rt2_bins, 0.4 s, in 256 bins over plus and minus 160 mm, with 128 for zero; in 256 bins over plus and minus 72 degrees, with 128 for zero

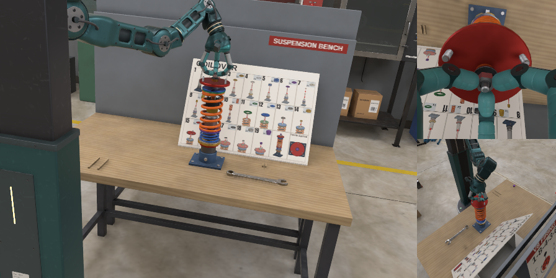R 566 -333 357, 1 0 -100, 39 92 0, 16, tips 0 -18 136, 14 8 136, -13 8 137. Base. Camera -887 -551 692, 92 14 -37, 18 -98 9

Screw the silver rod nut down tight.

0 127 128 128 128 128 199 215 128 126 128 128 128 128 127 128 128 128 128 128
